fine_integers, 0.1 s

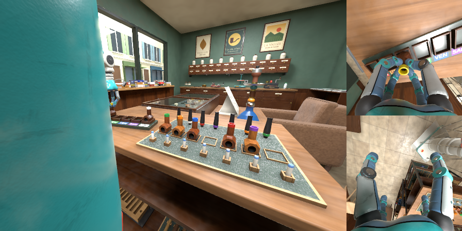R 341 -299 1128, 0 1 -100, 0 100 1, 126, tips 0 -73 123, 72 0 123, 0 72 123, -72 0 123. L 162 754 946, 0 -1 -100, 91 -41 1, 14, tips 0 12 123, 14 0 123, 0 -15 123, -14 0 123. Base. Head 58 16. Camera 125 79 1065, 50 82 -28, 85 -53 0
34069,-29880,112787,31,-31388,-80,12610,0,-7256,12322,7238,0,12328,0,7239,12327,-7239,0,12327,16154,75404,94608,26267,17057,-60,1382,0,1224,12314,1379,0,12288,0,-1498,12288,-1357,0,12294,0,0,0,10178,2874

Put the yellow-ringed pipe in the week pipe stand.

34091,-29882,112778,30,-31384,-79,12610,0,-7253,12323,7235,0,12329,0,7235,12329,-7235,0,12329,16201,75408,93795,26263,17062,-65,0,0,453,11913,356,0,11757,0,-400,11780,-328,0,11814,0,4,-3,10171,2879
